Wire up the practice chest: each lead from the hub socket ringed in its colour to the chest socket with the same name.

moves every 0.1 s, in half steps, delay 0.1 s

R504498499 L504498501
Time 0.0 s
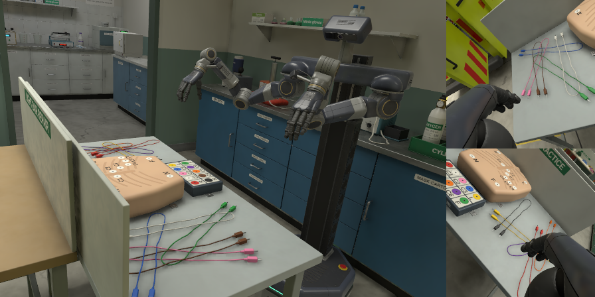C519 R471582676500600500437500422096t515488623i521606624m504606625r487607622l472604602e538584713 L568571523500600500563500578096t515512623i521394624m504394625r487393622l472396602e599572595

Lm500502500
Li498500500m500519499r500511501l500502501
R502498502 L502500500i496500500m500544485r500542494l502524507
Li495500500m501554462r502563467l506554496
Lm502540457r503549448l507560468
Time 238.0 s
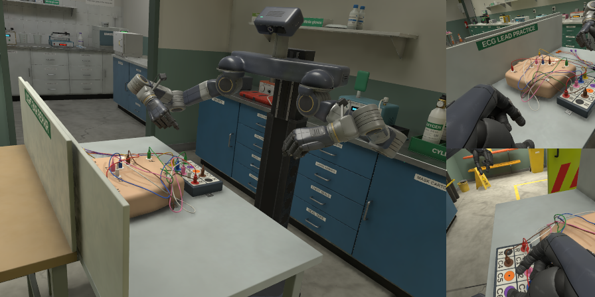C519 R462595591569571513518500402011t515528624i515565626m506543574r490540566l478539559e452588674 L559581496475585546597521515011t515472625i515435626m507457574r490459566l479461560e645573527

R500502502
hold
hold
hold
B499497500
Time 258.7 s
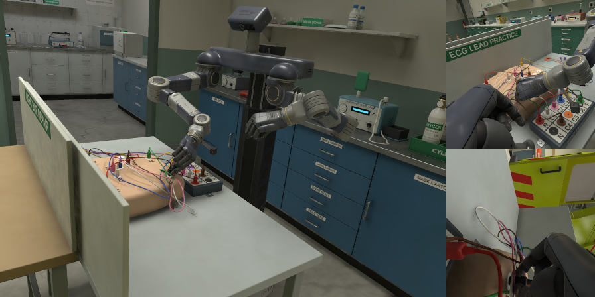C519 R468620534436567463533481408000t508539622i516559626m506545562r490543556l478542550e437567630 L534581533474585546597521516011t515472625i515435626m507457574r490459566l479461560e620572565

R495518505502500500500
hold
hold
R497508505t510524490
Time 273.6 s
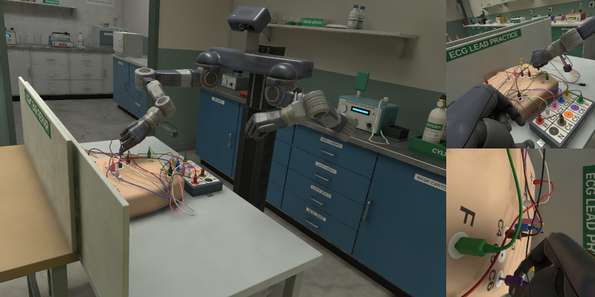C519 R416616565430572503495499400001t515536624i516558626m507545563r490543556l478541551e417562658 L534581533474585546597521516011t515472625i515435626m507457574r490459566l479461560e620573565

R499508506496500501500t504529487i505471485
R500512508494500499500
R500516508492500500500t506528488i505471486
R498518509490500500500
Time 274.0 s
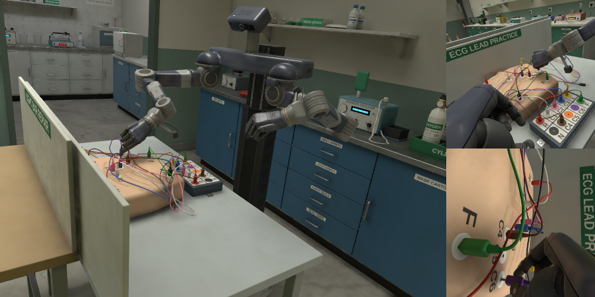C519 R416617565430571500495495400000t513537624i516558626m507545563r490543556l478541551e417563659 L534581533474585546597521516011t515472625i515435626m507457574r490459566l479461560e620573565

R497520507490500500500
R498522509492500500500
R498524509494500499500
R498526509494500499500
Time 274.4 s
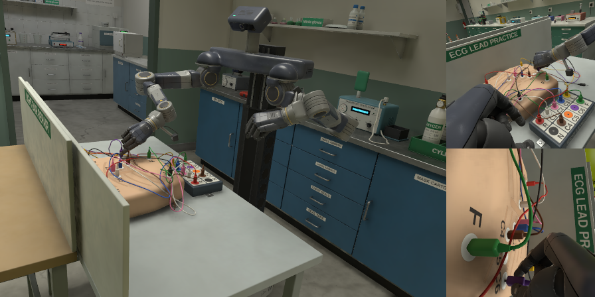C519 R416618566429570494495487401000t512537624i516558626m507545563r490543556l478541551e416567662 L534581533474585546597521516011t515472625i515435626m507457574r490459566l479461560e620573565

R498528509495502497500t507527488
R496530509495502497500
hold
hold
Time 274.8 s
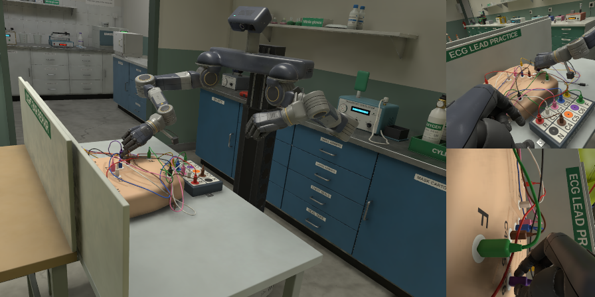C519 R416620566429570490495481402000t507539623i516559626m507545563r490543556l478541551e417571664 L534581533474585546597521516011t515472625i515435626m507457574r490459566l479461560e620573564

hold
hold
hold
R497510505t509523491i505473488
R499502504t504511497i502487496
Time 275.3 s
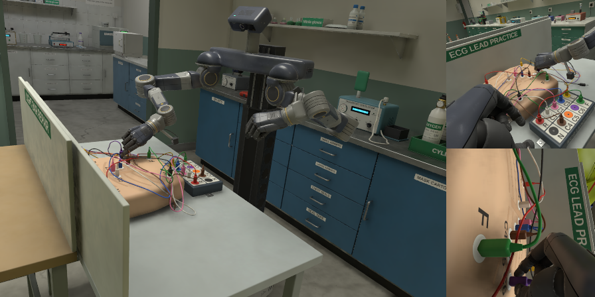C519 R417620566429570490495481402000t507539623i516559626m507545563r490543556l478541551e416571664 L534581533474585546597521516011t515472625i515435626m507457574r490459566l479461560e620573564

R498500502t500499500i500501500
R498500502t500498500i500502500
Rt500498500i499503500
R499498504t500497500i499503500
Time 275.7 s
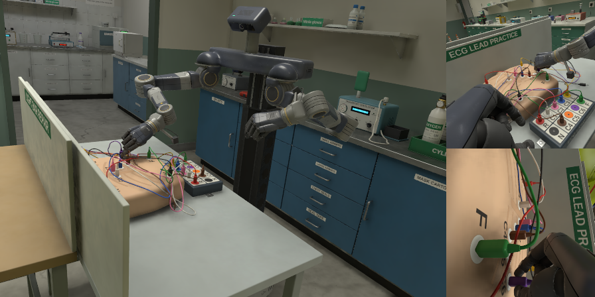C519 R416620566430571491495482402002t507536623i516561626m507545563r490543556l478541551e416570664 L534581533474585546597521516011t515472625i515435626m507457574r490459566l479461560e620573565

Rt503493500i499506499m500500502r500499502l500499502
Rt505494501i500504499m500499507r500498506l500498505
Rt506495501i500502499m500499505r500499504l500499504
Rm500497505r500497504
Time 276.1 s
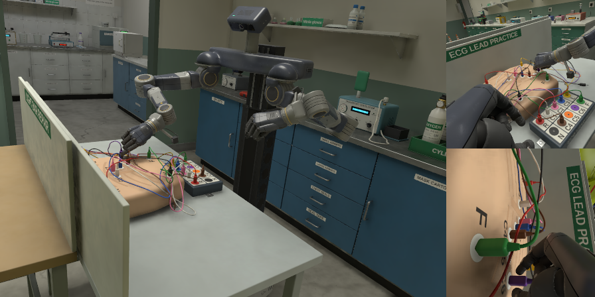C519 R416620566430571491495483402010t511530624i515566626m507544567r490541560l478540554e416570664 L534581533474585546597521516011t515472625i515435626m507457574r490459566l479461560e620573565

Rt503499500i500499500m500498504r500499505l500500502
hold
Rr500501503
R500500502m499501502l501500502
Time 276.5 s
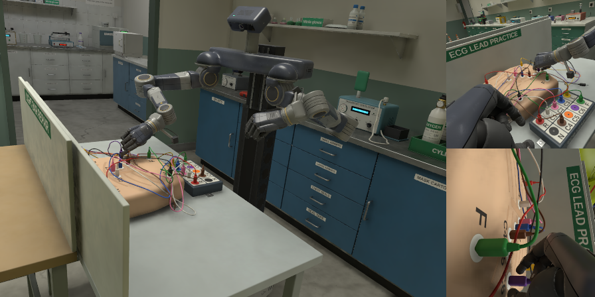C519 R416620566430571491495483402010t514529624i515566625m507542571r490540565l478540557e416570664 L534581533474585546597521516011t515472625i515435626m507457574r490459566l479461560e620573565

Rr500500501
hold
Rm500501501l500500501
Rm500501501
R507488505m500501501
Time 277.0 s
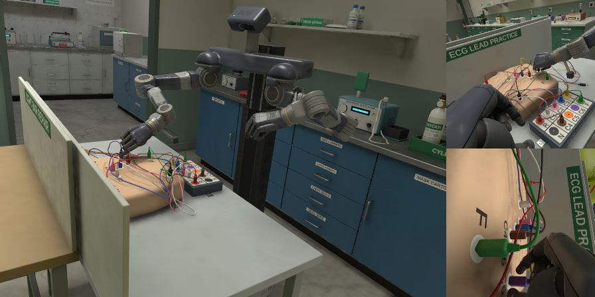C519 R416620566430571491495483402011t515529624i515566626m506543573r490540566l479540558e416570664 L534581533474585546597521516011t515472625i515435626m507457574r490459566l479461560e620573565

R516468507l500499501e497476494
R518444509499508494500
R512428512499520484500
R495428515499534472500
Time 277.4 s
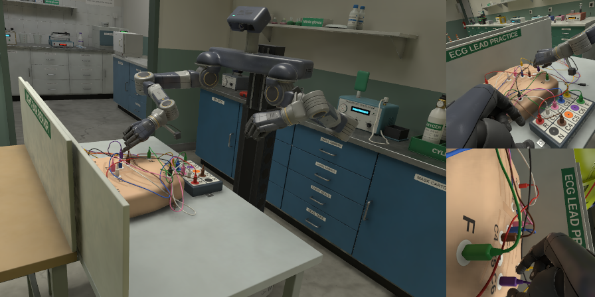C519 R419614567431572493492482402011t515529624i515566625m506543574r490540566l478539560e416566663 L534581533474585546597521516011t515472625i515435626m507457574r490459566l479461560e620573565

R469440520495548460500e500484492
R444456527489558453500e498492502
R425470534483560454500
R412480543480556461500
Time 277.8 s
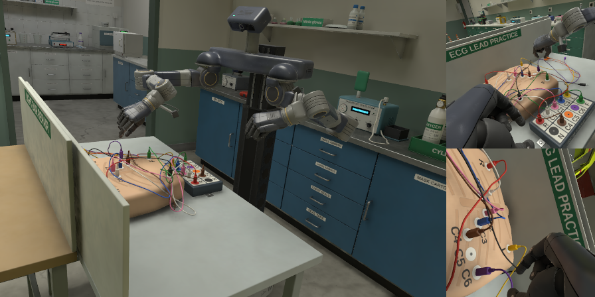C519 R412601572458590510450486415011t515529624i515566625m506543574r490540566l478539560e415564664 L534581533474585546597521516011t515472625i515435626m507457574r490459566l479461560e620573565

R405486548477552466500e492518544
R402490551474550470500e493518548
R398494552473548475500e495522550
R396498554472544479500e498526545
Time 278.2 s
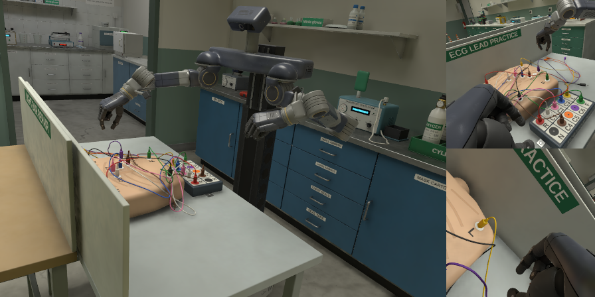C519 R395598581484599505421490440011t515529624i515566625m506543574r490540566l478539560e414567672 L534581533474585546597521516011t515472625i515435626m507457574r490459566l479461560e620573565

R397502556470544483500e500524545
R401508555469546486500e504526542
R404514555465548488500e507532535
R412522551462550491500e510540533
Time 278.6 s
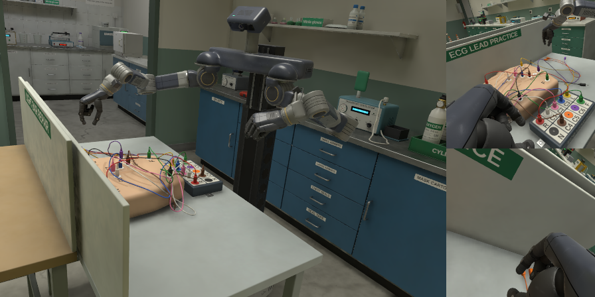C519 R373599592497599486404493472011t515529624i515566625m506543574r490540566l478539560e414572682 L534581533474585546597521516011t515472625i515435626m507457574r490459566l479461560e620573565

R419532548460554493500e515548528
R429546544459556498500e520556521
R442560539458556504500e527566515
R455572529457556508500e536572506
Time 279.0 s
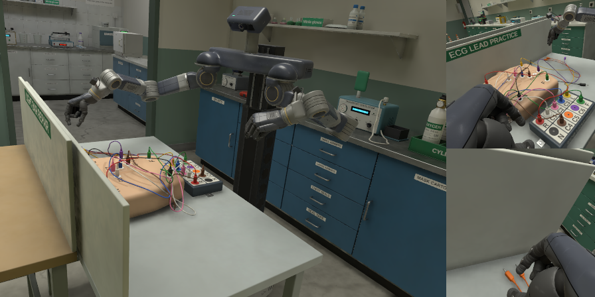C519 R353608602488589456402497520011t515529624i515566625m506543574r490540566l478539560e419586690 L534581533474585546597521516011t515472625i515435626m507457574r490459566l479461560e620573565

R461582522459556512500e539572491
R469588510468546512500e534560477
R476586501479530510500e525540471
R481574495491516506500
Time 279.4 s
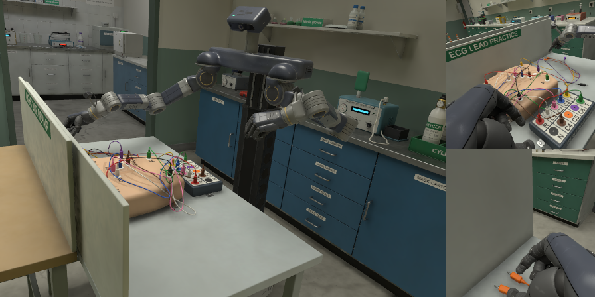C519 R344623606465574443415500552011t515529624i515566625m506543574r490540566l478539560e425597688 L534581533474585546597521516011t515472625i515435626m507457574r490459566l479461560e620573565

R486556492496506503500
R493534493
hold
R500500502
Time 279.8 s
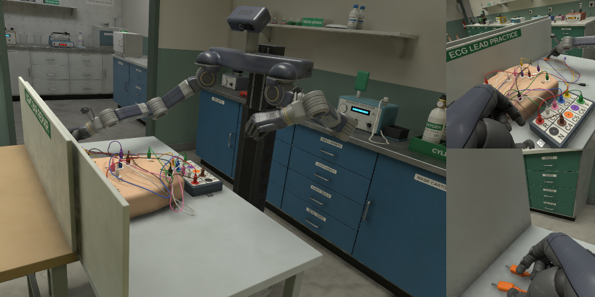C519 R340636604459571442418500558011t515529624i515566625m506543574r490540566l478539560e428601683 L534581533474585546597521516011t515472625i515435626m507457574r490459566l479461560e620573565

hold
hold
R497508496500498498500
R494516491500496498500
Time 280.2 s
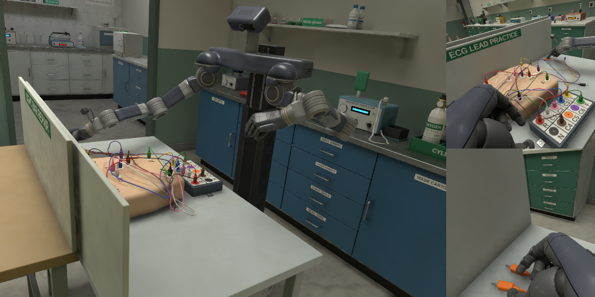C519 R340637604459571442418500558011t515529624i515566625m506543574r490540566l478539560e428601683 L534581533474585546597521516011t515472625i515435626m507457574r490459566l479461560e620573565

R493520487500494500500
R492520487
R492516491500498500500
R495510493
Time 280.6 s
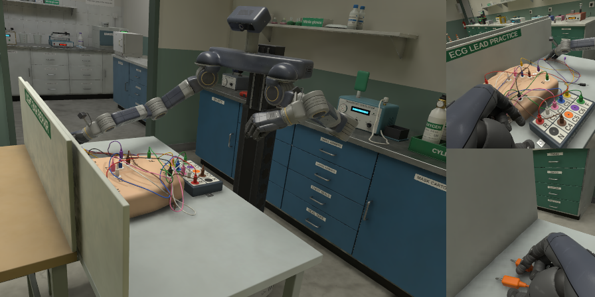C519 R338642600462571441416500555011t515529624i515566625m506543574r490540566l478539560e427600679 L534581533474585546597521516011t515472625i515435626m507457574r490459566l479461560e620573565

R497506496
hold
hold
Rt500503501i500496500
Ri500495500
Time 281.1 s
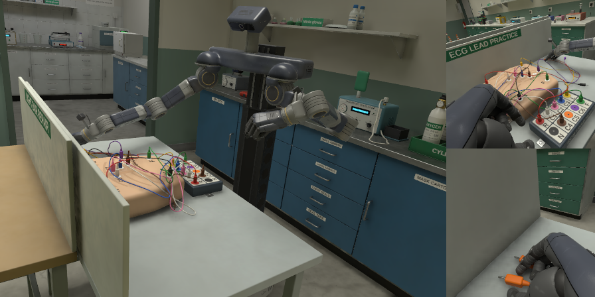C519 R338642600462571441416500555011t515529624i515565625m506543574r490540566l478539560e427600678 L534581533474585546597521516011t515472625i515435626m507457574r490459566l479461560e620572565

Rt500504500i500495500
Rt499506500i500494500
Rt499506500i501494500
Rt499506500i501494500
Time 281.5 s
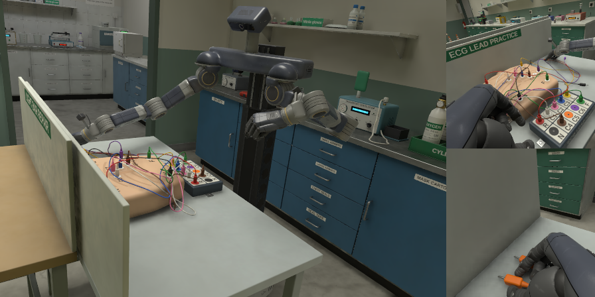C519 R338642600462571441416500555004t516532625i516560626m506543574r490540566l478539560e427600678 L534581533474585546597521516011t515472625i515435626m507457574r490459566l479461560e620573565

Rt499506498i501493498
Rt501516493i503484493m500500497r500500498l501501498
Rt502525489i505476488r500500497
Rt502523490i504479490m500500497r500500497l501501497
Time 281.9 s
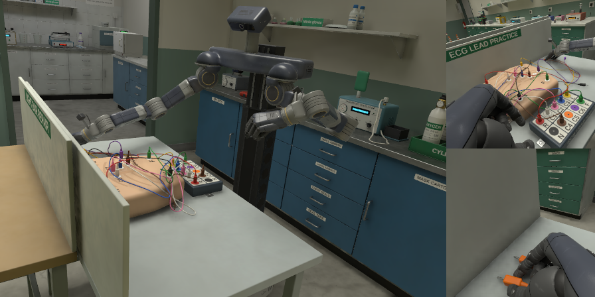C519 R338642600462571441416500555001t516534625i516557626m506544572r490540565l479539559e427600678 L534581533474585546597521516011t515472625i515435626m507457574r490459566l479461560e620573565

Rt500515495i502487495m500500497r500500497
Rt500511496i502490496m500500497r500500497l500500498
Ri502489496m500500497r500500497l500500498
Rm500500497r500500497l500500498
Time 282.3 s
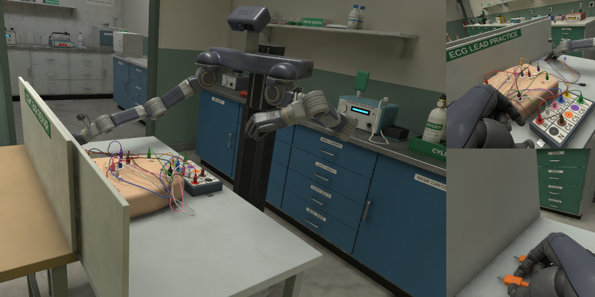C519 R338643600462571441416500555001t516535624i516557625m506544569r490540561l479540556e427600678 L534581533474585546597521516011t515472625i515435626m507457574r490459566l479461560e620573565

Rm500500497r500501497l500501498
R500494502
R507478503m500500497r500501498l500501498
R513454504e493492518
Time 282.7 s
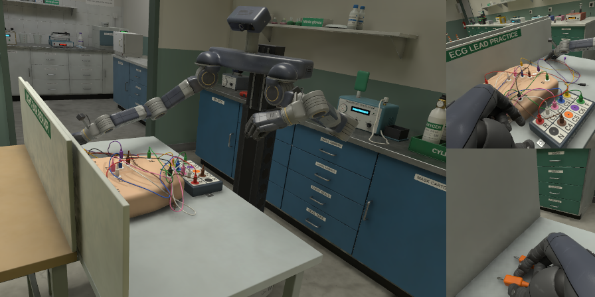C519 R338642600462571441416500555001t516535624i516557625m506544566r490541558l479541553e427600678 L534581533474585546597521516011t515472625i515435626m507457574r490459566l479461560e620573565

R523430506e491490526
R532412506502496498500m500501499r499501499l500501499e489486527
R537400503513486492500t501513496i502487495m500501499e478468522
R538392499526474487500t501515495i502485494r500501499e466444513
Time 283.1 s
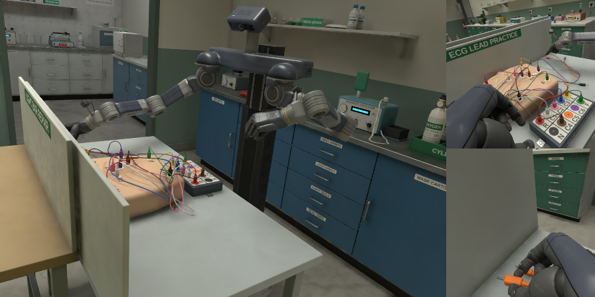C519 R345623601466574442414500551002t516535624i516557625m506545563r490542557l478542552e424596684 L534581533474585546597521516011t515472625i515435626m507457574r490459566l479461560e620573565

R539392491534466484500t502518494i503483493r500502499e460426495
R539394482538462485500t502520493i503480492e459414479
R542396474538460487500t502523491i504478490e465410464
R545400469539460489500t503525490i505476489e473408452
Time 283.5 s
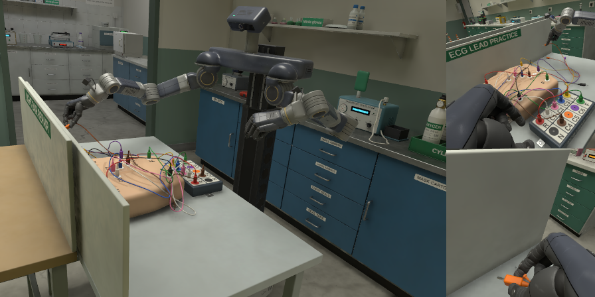C519 R354601598489590459404500526001t516535624i516557625m506545563r490543556l478542551e416579681 L534581533474585546597521516011t515472625i515435626m507457574r490459566l479461560e620573565

R556414461541462492500t502521492i504479491
R569430454542462496500t501513496i502486495l500500499
R579446446540462498500t501510497i502489496
R587462443539464501500t501511497
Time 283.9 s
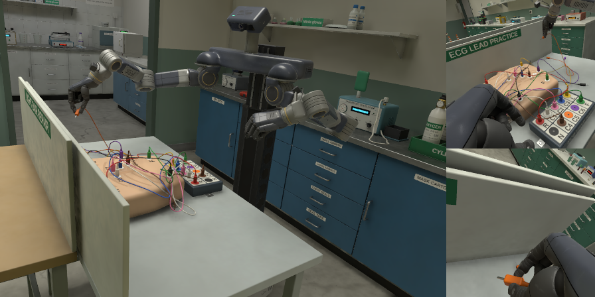C519 R369585588500599487400500497002t516535624i516558625m506545563r490543556l478542551e414562668 L534581533474585546597521516011t515472625i515435626m507457574r490459566l479461560e620573565

R595476441537466503500e519452427
R599486441536466506500
R601494440534466510500t502513496i502488496
R600502438535466512500t502512496i502489496
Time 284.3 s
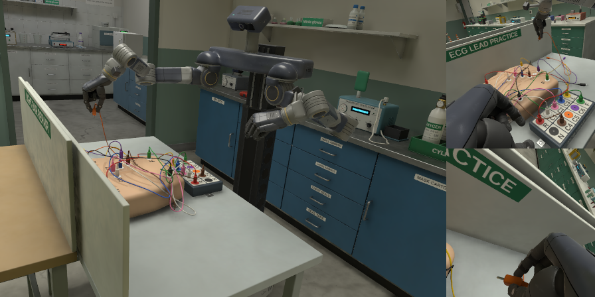C519 R390582576496599515404500471002t516534624i516557625m506545563r490544556l478542550e420554651 L534581533474585546597521516011t515472625i515435626m507457574r490459566l479461560e620572565

R599506441535466514500
R596512445536462518500e551486425
R588520451539458523500e553488433
R580532459540456527500e552500439
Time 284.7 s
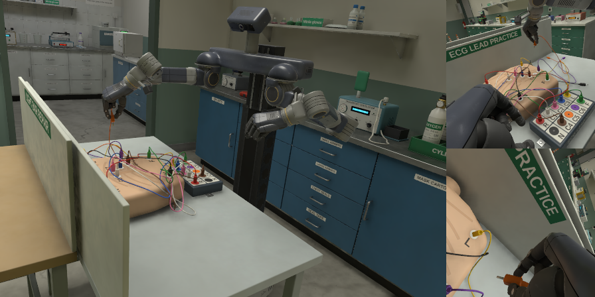C519 R410585563474589538416500445002t516535624i517558626m506545563r490544556l478542550e430551635 L534581533474585546597521516011t515472625i515435626m507457574r490459566l479461560e620573565

R565558467536456528500e539520458
R547586479530462527500e531540468
R528592489517476517500e519544484
R515588495505490507500e516546487
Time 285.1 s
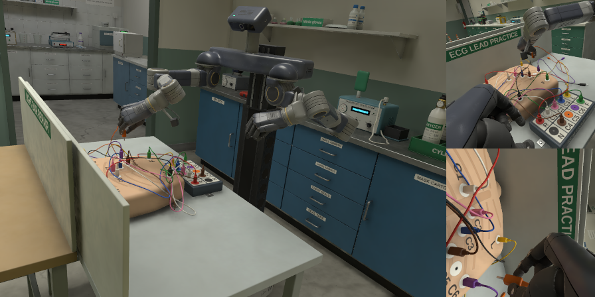C519 R420600558448572546434501425002t516535624i517558626m506545563r490544556l478542550e437558628 L534581533474585546597521516011t515472625i515435626m507457574r490459566l479461560e620572565

R506570499500498502500t501512496i501487495e513536492
R502552502t501511497i501488496
R503526504
R501508504
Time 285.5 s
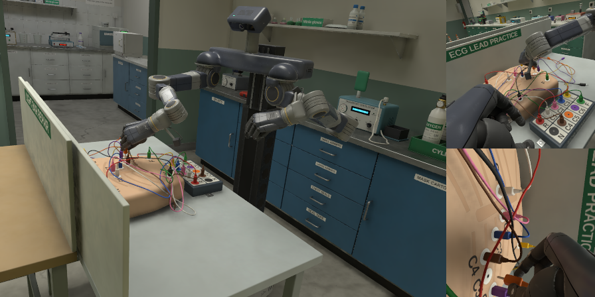C519 R421612557447571546435501424002t516535624i516558625m506545563r490544556l478542550e439563627 L534581533474585546597521516011t515472625i515435626m507457574r490459566l479461560e620573565

hold
hold
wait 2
R500502502505500503500
R501508504507500507500
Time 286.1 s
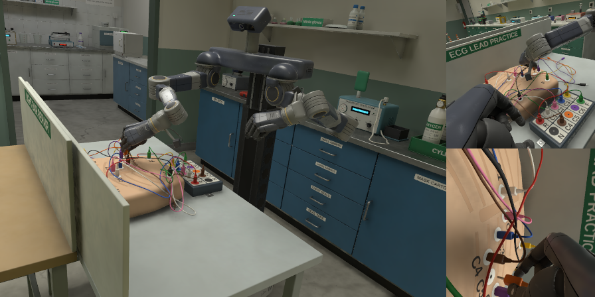C519 R421612557447571546435500424002t516535624i516558626m506545563r490544556l478542550e439564627 L534581533474585546597521516011t515472625i515435626m507457574r490459566l479461560e620573565

R503512504
R500512502
R498512502
R499510504
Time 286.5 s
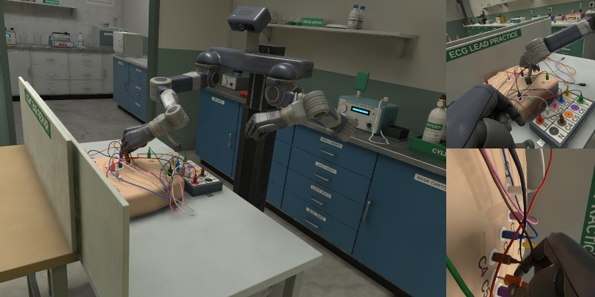C519 R421615557445568549435501424002t516535624i516558626m506545563r490544556l478542550e441566626 L534581533474585546597521516011t515472625i515435626m507457574r490459566l479461560e620573565

R501506504
Rt500512496i502488496
hold
hold
